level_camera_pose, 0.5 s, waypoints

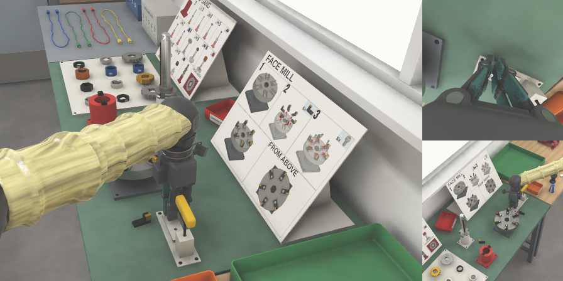R -42 668 758, 0 100 0, 49 0 -87, 8. Camera 700, 3 54 84, 100 -5 0
R490667440500600500549500413008

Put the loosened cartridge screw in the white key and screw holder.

R490667440500600500548500412021
